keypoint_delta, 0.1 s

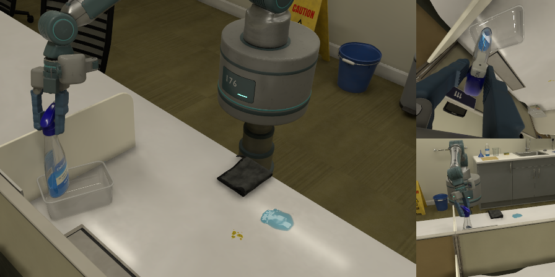R -342 753 1029, -5 94 -33, 99 0 -16, 33. Camera 1022, 3 60 80, 100 -5 0

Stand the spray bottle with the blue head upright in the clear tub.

R500541501532499492467499503
